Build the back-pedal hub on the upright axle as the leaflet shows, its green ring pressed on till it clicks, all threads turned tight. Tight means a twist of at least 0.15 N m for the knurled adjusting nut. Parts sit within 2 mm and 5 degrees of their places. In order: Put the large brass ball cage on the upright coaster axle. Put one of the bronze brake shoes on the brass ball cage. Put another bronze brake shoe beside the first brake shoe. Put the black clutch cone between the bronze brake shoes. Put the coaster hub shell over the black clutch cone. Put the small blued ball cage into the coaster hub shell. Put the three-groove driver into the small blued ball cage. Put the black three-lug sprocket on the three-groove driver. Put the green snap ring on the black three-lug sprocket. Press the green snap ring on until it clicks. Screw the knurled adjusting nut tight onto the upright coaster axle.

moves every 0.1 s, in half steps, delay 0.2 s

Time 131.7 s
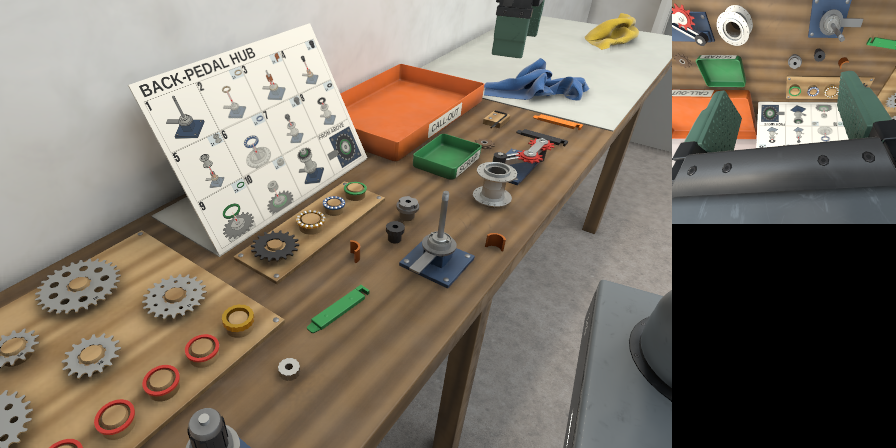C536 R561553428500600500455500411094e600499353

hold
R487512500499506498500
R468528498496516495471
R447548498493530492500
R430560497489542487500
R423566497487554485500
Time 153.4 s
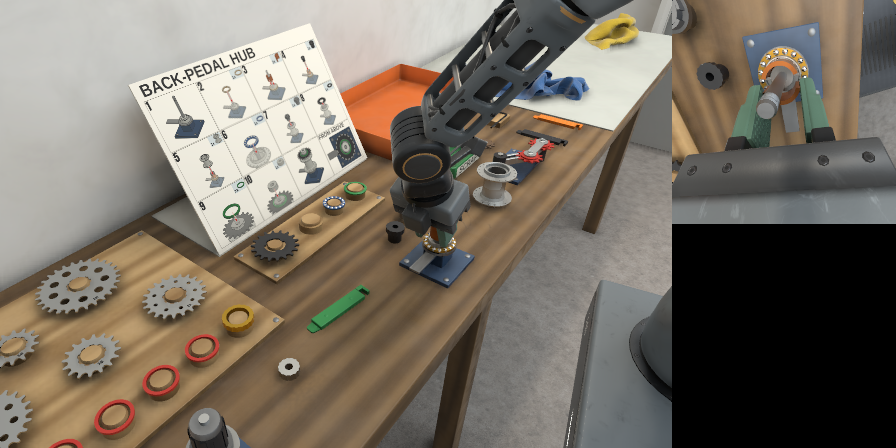C536 R537618407525591532579500439030e572508363

R501508504
R500510500
R500512500
R500512500
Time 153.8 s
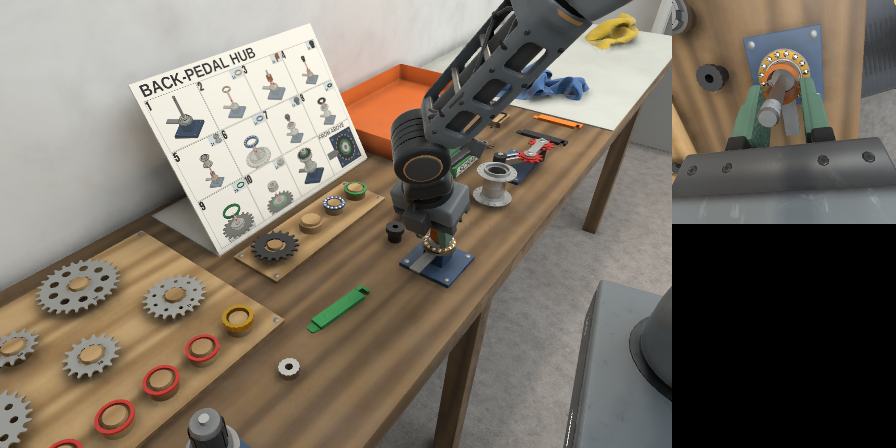C536 R537619408524591533580500439030e572508363

hold
hold
R500502500500500500510
R500502500500500500507
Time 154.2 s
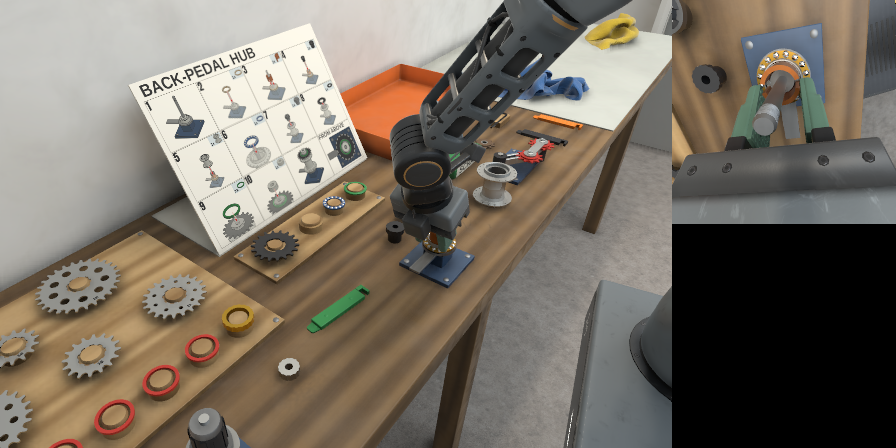C536 R537620407524591533580500439030e571509364

hold
hold
hold
hold
R500496500
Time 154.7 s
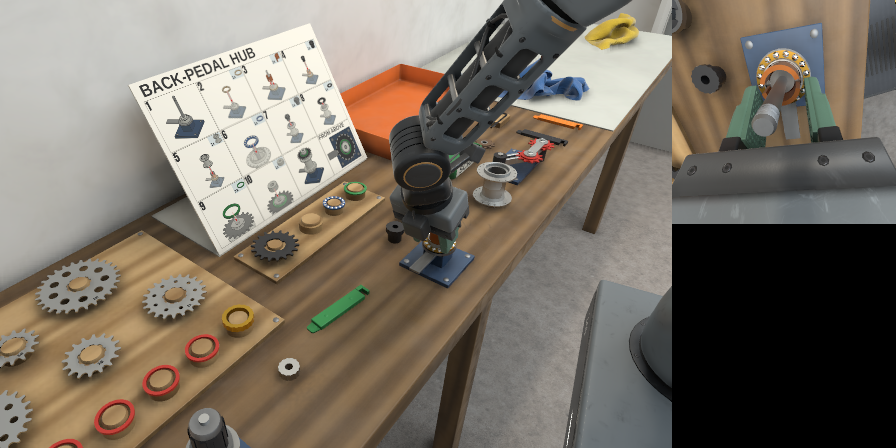C536 R537621407524591533580500439037e570509364

R500476500
R500450500499502498509
R497424505501502497500
R493408511503502497500
R486404521505504496500
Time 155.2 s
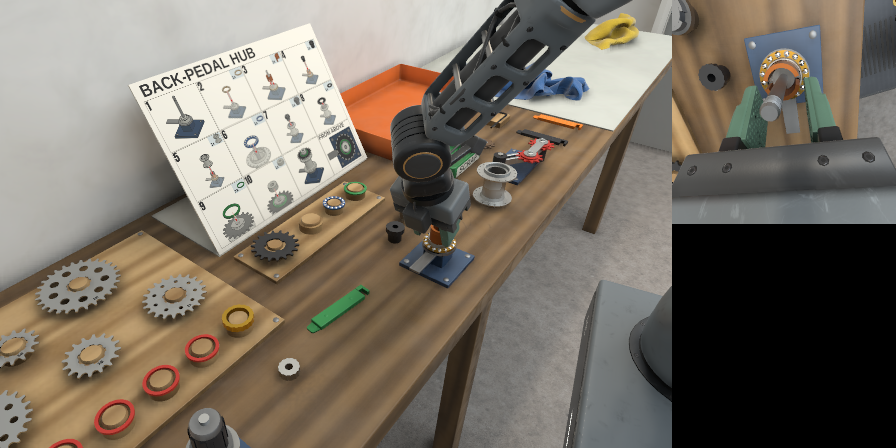C536 R537616407525591533579500439037e573507362

R479416534505506496500
R469456554505506496500
R464498564505504496500
R464542564504504494500
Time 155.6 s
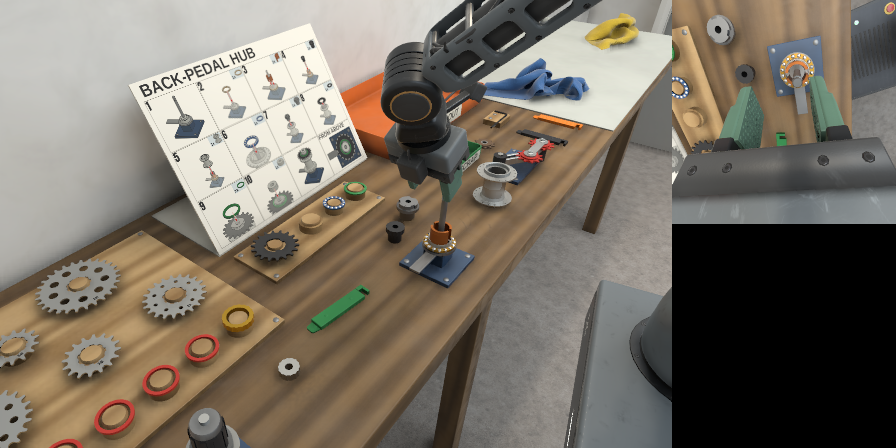C536 R535597411528590534577500437046e580504358

R468570557505504496500
R477588541505504496500
R486592528503504497500
R492582513
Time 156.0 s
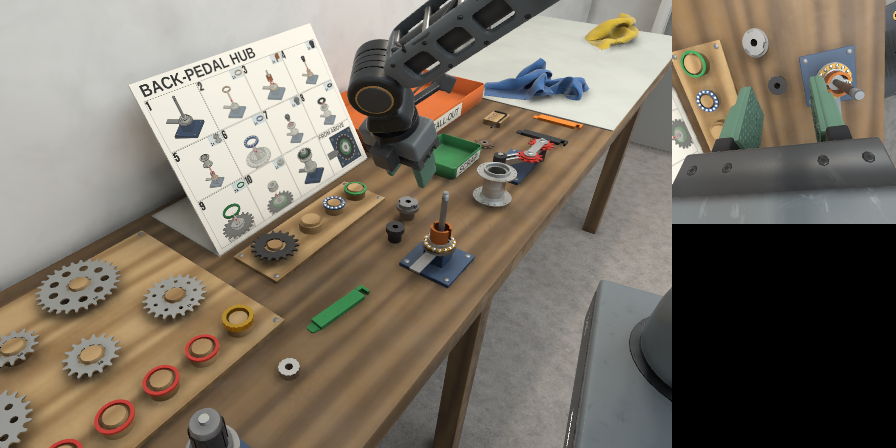C536 R527602424532588536575500434046e570511367

R497562503
R500532500
hold
R500502500
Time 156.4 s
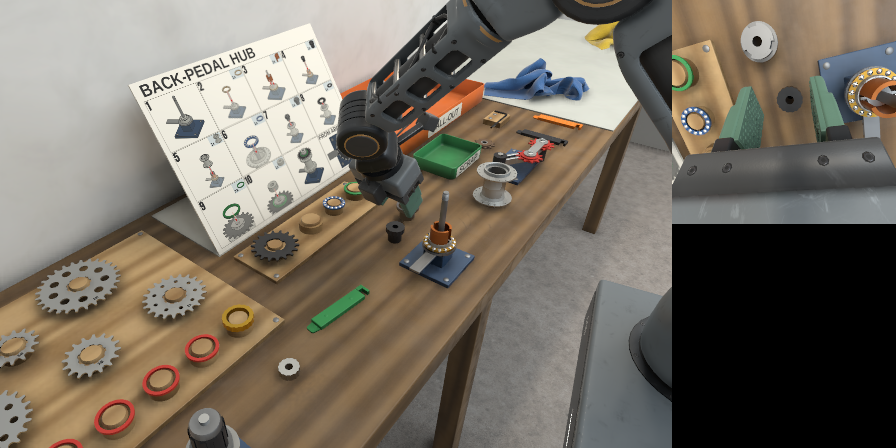C536 R525619428534587537574499433046e561519374

hold
R500504500
R502516499
R503530501
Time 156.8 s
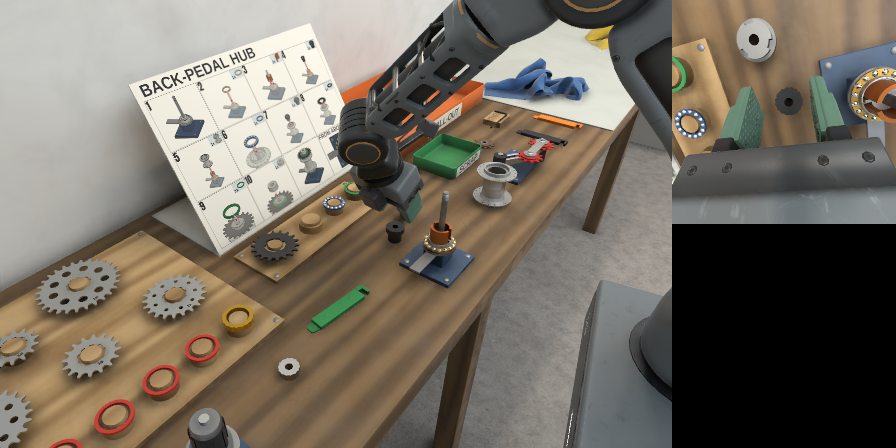C536 R525620428534587537574500433046e560520374

R503536501
R500530500
R500518500
R500506500
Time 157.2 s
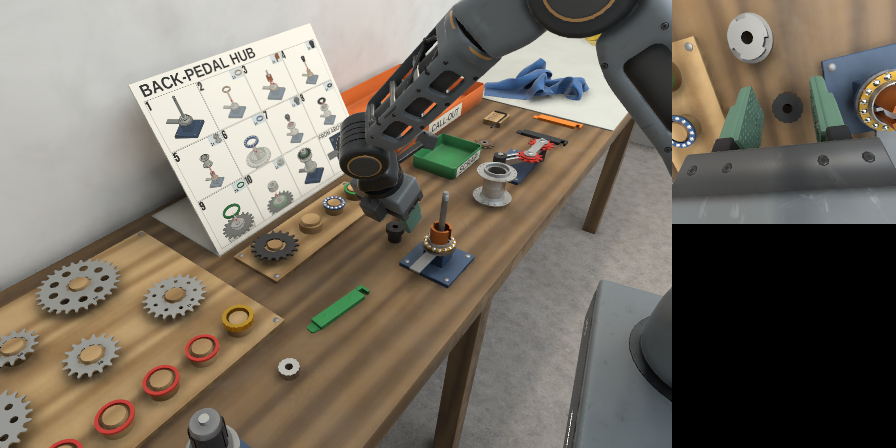C536 R526626428534587537574500433046e558522376

hold
R500500500500500500495
hold
hold
hold
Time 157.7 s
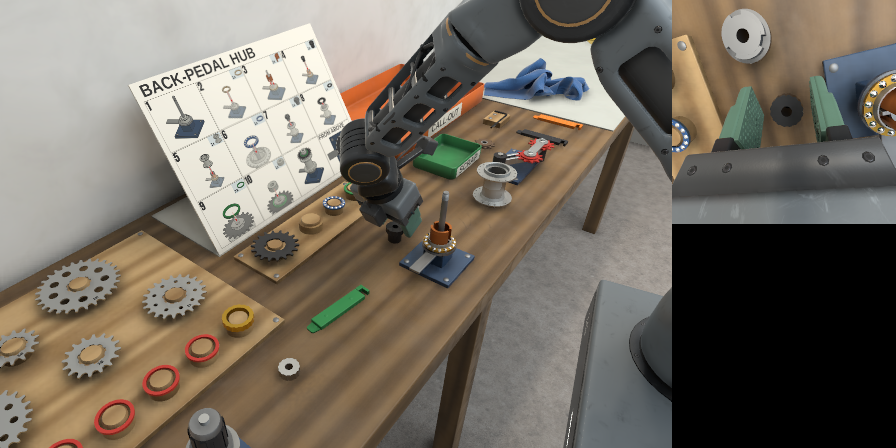C536 R526628428534587537574500433046e557523376

R500500500500500500495
hold
R500500500500500500495
hold
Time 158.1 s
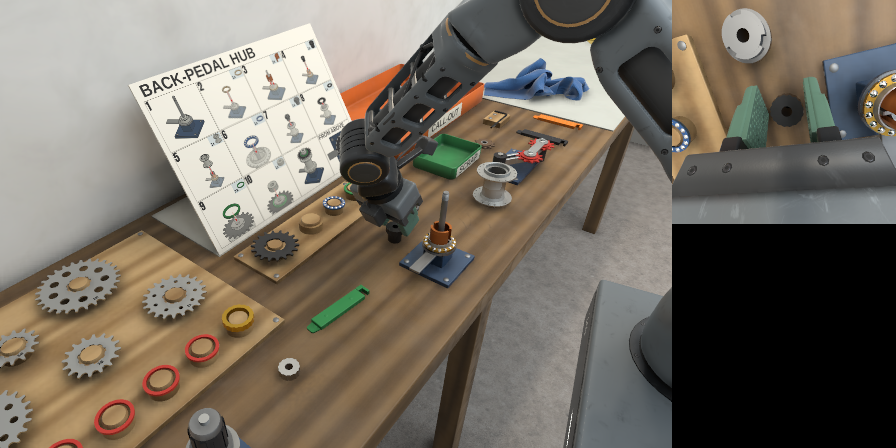C536 R526628428534587537574500433036e557524376

R500500500500500500495
hold
R500496500
R500480500
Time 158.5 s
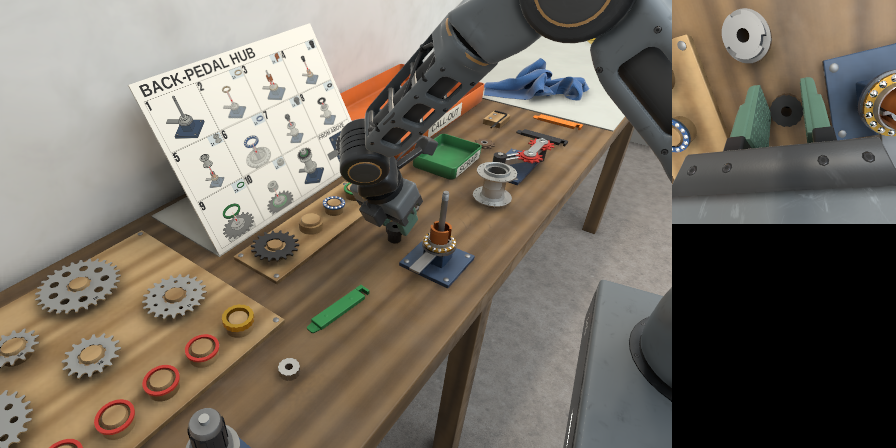C536 R526628428534587537574500433031e557524376

R500458500
R501432497
R503414497
R507404489
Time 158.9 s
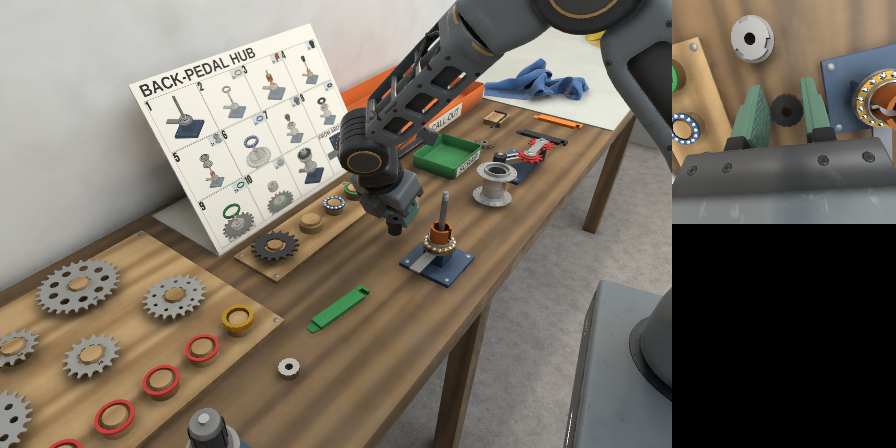C536 R526622428534587537574500433031e559521375

R513402481
R521408468
R530416457
R539432445
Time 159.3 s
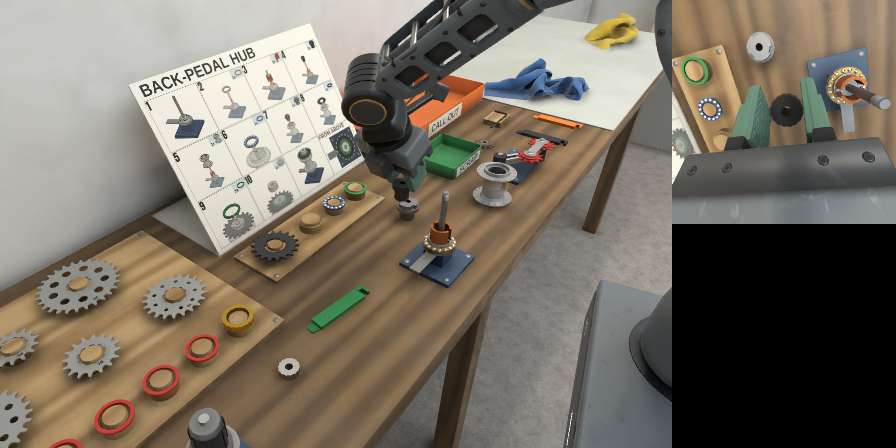C536 R528602425533587537574500433031e568512368

R544448440
R538478448
R528504462
R515512481500500500500
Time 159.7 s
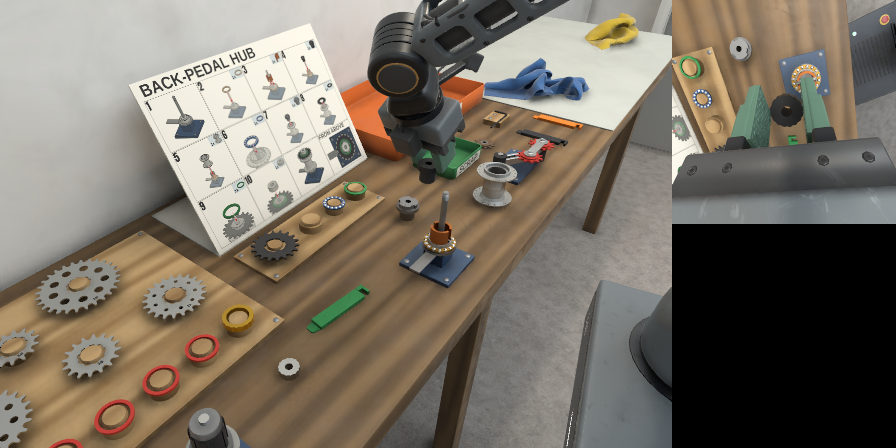C536 R536589413533587537574500433031e580504358

hold
hold
R498500501
hold
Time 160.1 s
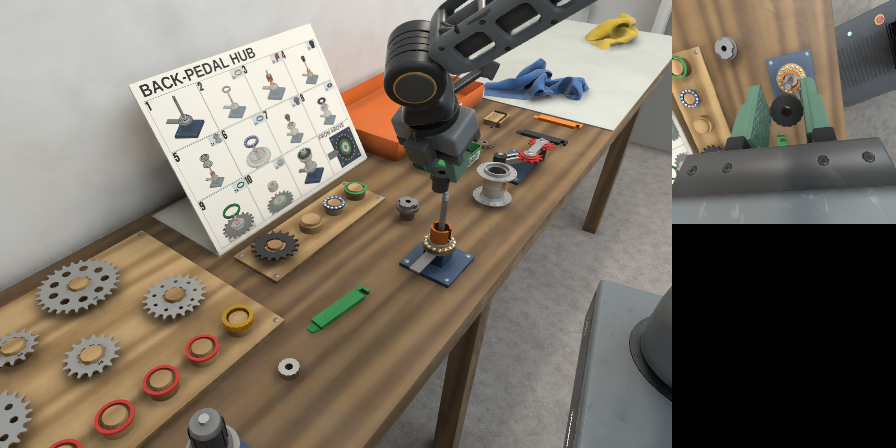C536 R539590410533587537574500433031e584502355

hold
R506502506
R512504511
R517504513
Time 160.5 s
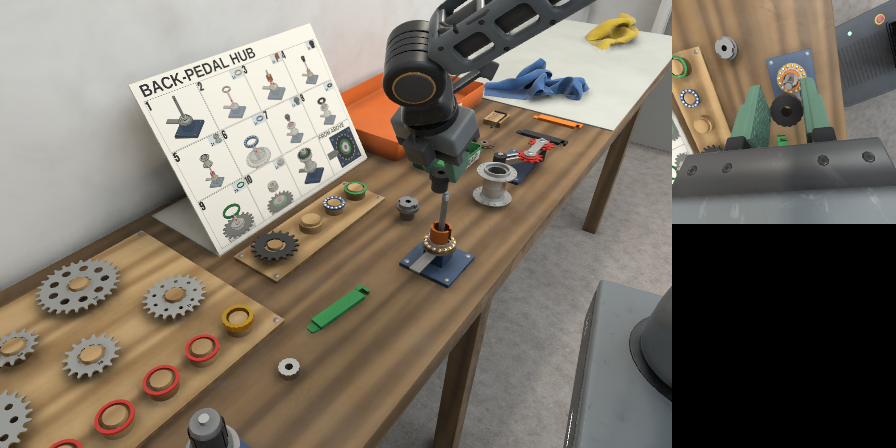C536 R538590410533587537574500433031e584502355

R514504512
R509506508
R503510503
R500514500
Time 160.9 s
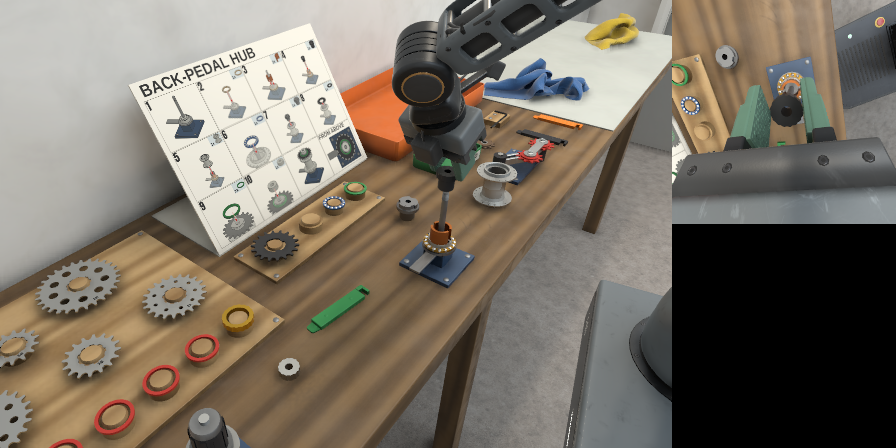C536 R541591412533587537574500433031e585502356

R499516498
R499512498
hold
R500500500
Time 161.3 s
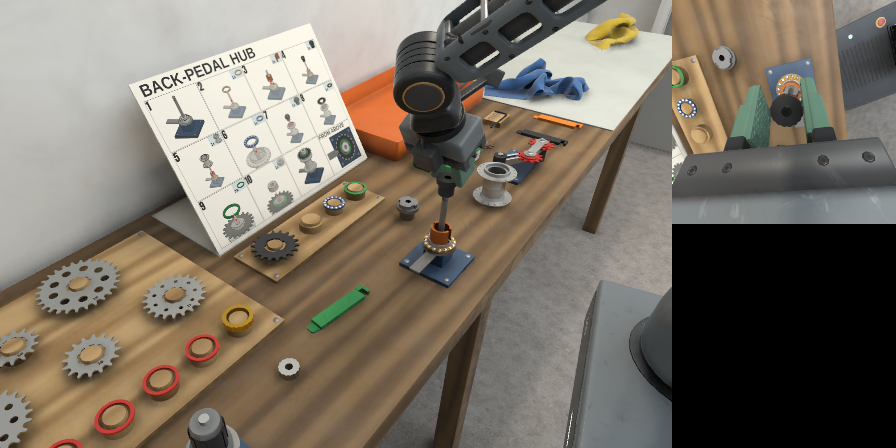C536 R542595412533587537574500433031e584503357

hold
R500502500
R500522500
R500542500
R500554500
R501556497
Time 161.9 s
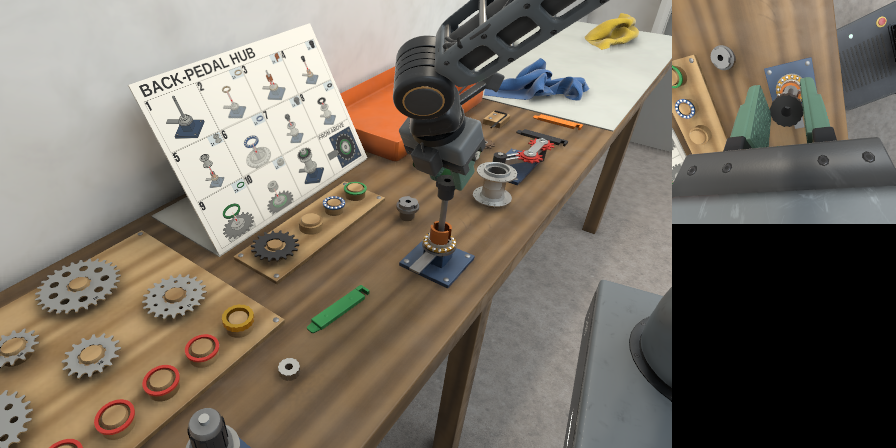C536 R542595412533587537574500433031e582503358

R501554497
R501552497
R501540497
R501524497
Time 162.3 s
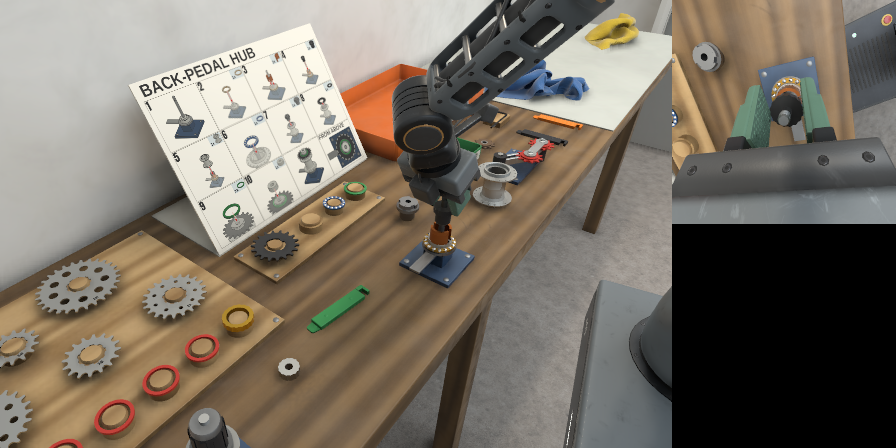C536 R542607413533586538574500433031e576506361

R501510497
hold
hold
R501502497500500500510
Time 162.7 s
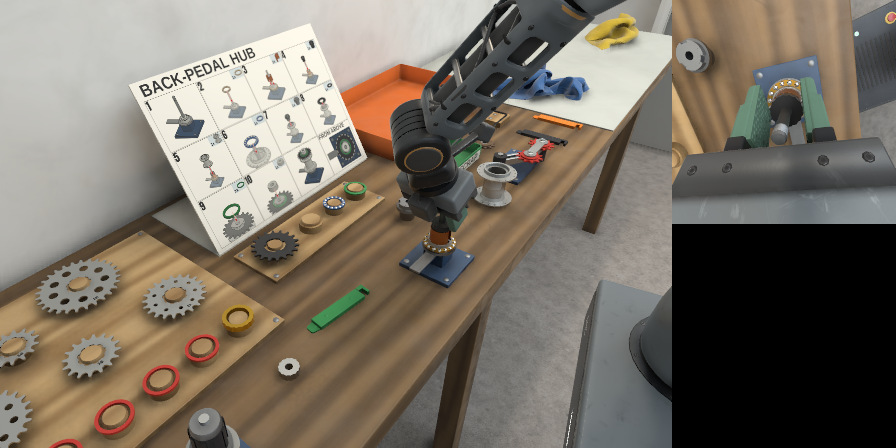C536 R542614413533587538574501433031e573508364

R501502497500500500509
hold
hold
hold
hold
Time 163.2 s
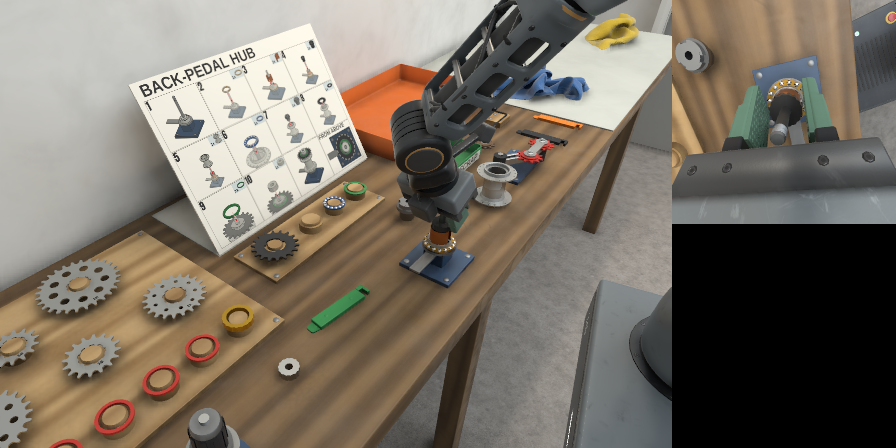C536 R542615412533587538574501433038e573508364

R502484506
R506462511
R520454529500500500540
R541464556500500500540
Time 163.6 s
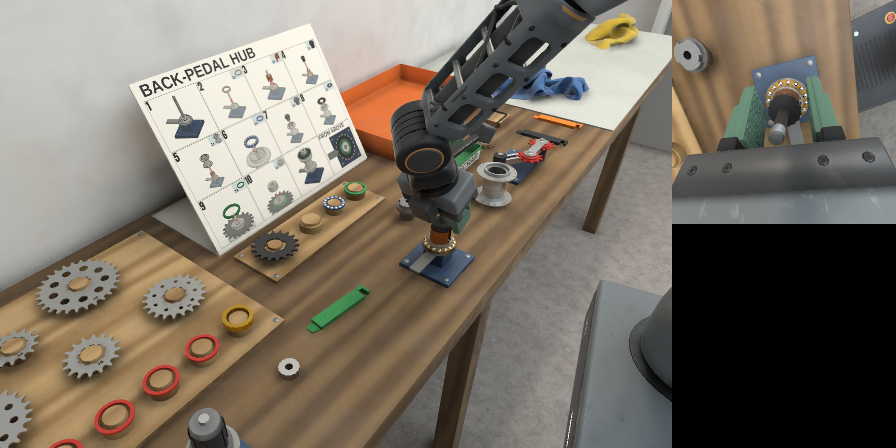C536 R542614413533587538574500433040e573508363

R557486580500502500540
R564502589500500500540
R565516590500500500540
R565522590500500500539
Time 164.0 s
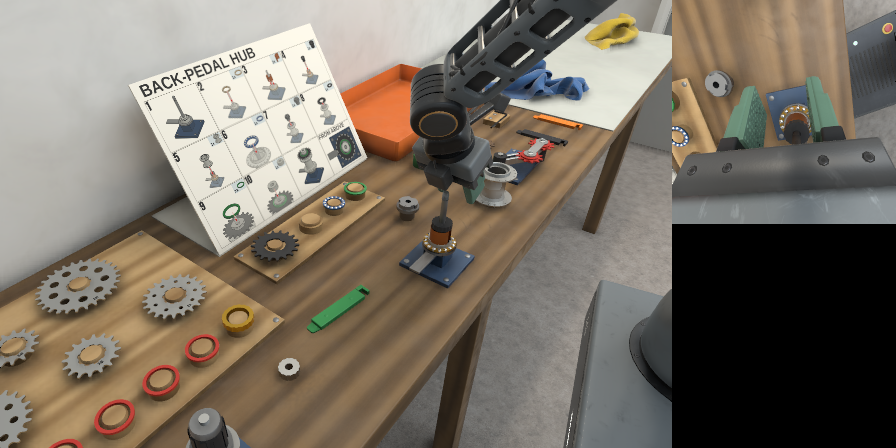C536 R549606423533587537574501433040e580505364

R565524590
R562524589
R557520580
R546514565
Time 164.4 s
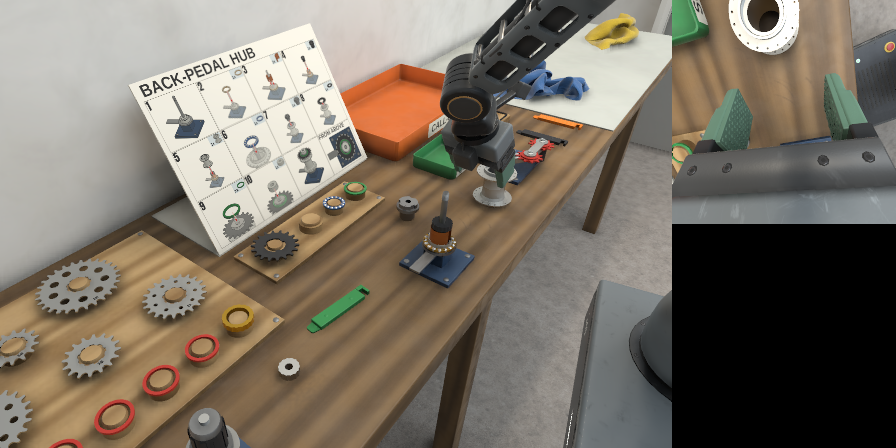C536 R562610440533587537574500433070e582508374

R529508543
R512504519
hold
hold
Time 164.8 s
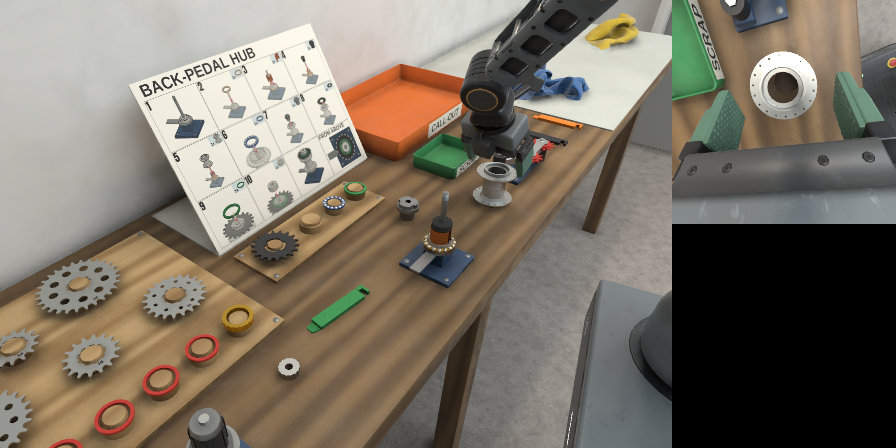C536 R573613456533587537574500433086e585512383

hold
hold
R502512508
R506526513
